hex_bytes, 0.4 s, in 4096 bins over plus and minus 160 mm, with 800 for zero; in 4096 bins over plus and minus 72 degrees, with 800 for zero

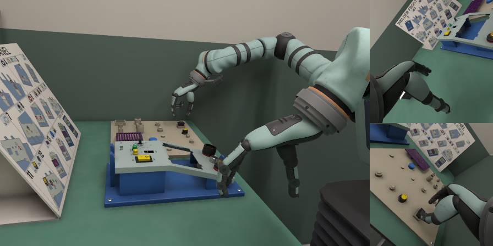R 4 242 896, 0 100 0, -96 -1 -28, 17, tips 13 18 104, 13 60 106, 5 37 62. L 115 190 333, 0 100 0, 100 0 -2, 81, tips 13 10 103, 17 -88 105, 3 -88 105. Base. Camera 294, 2 29 96, 100 -7 0

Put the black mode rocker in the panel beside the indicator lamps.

79A7CE8187FB809839C93800800800800800800800800800800800800800800800000800800800800800800800800800800800800
